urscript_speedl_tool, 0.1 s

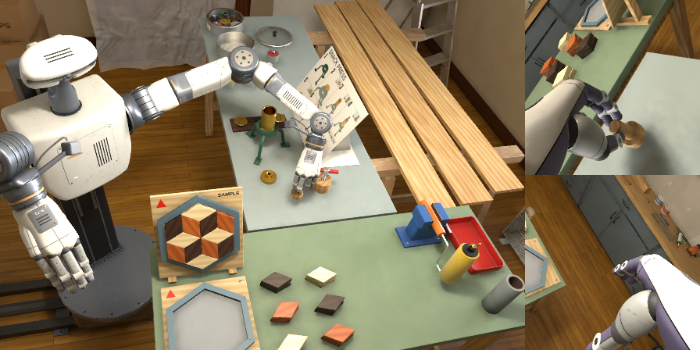R -288 751 433, 0 100 0, 68 0 -73, 96, tips 15 -12 123, 21 106 124, 4 106 125, -13 107 122, -28 104 102. L 234 1135 983, 0 100 0, 31 0 95, 14, tips 15 -34 124, 24 -63 125, 6 -63 125, -10 -40 63, -21 -39 57. Base. Camera 2032, 7 75 66, 100 -9 0

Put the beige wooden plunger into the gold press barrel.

speedl(in_tool([0.000, 0.000, 0.000, 0.00, 0.00, 0.00]), a=5) # right
rq_move(0) # right
set_thumb([0.000, 0.000, 0.000]) # right
set_index([0.000, 0.000, 0.000]) # right
set_middle([0.000, 0.000, 0.000]) # right
set_ring([0.000, 0.000, 0.000]) # right
set_little([0.000, 0.000, 0.000]) # right
speedl(in_tool([0.072, 0.085, -0.211, 0.00, -0.01, -0.46]), a=5) # left
rq_move(255) # left
set_thumb([0.000, 0.000, 0.000]) # left
set_index([0.000, 0.000, 0.000]) # left
set_middle([0.000, 0.000, 0.000]) # left
set_ring([0.000, 0.000, 0.000]) # left
set_little([0.000, 0.000, 0.000]) # left
set_base([0.000, 0.000, 0.00])
